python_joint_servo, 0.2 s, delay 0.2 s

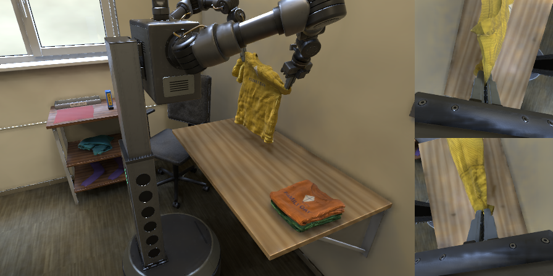R joints 120 42 -123 110 -40 20 -104, 533 -189 409, 10 48 -87, 99 -5 9, 4. L joints 119 35 -105 109 -63 21 -99, 523 156 465, 10 -32 -94, -99 -3 -10, 3. Torso joints 841. Base. Camera -239 -1057 723, 36 81 -45, 91 -41 -1
right.servo_j([2.089, 0.729, -2.152, 1.923, -0.699, 0.357, -1.814])
right.gripper.move(0.004)
left.servo_j([2.070, 0.609, -1.826, 1.907, -1.100, 0.372, -1.722])
left.gripper.move(0.003)
torso.move(0.841)
base.move(0.000, 0.000, 0.000)

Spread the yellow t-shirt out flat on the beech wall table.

right.servo_j([2.045, 0.664, -2.154, 1.765, -0.686, 0.345, -1.872])
right.gripper.move(0.006)
left.servo_j([2.050, 0.549, -1.853, 1.750, -1.095, 0.331, -1.819])
left.gripper.move(0.000)
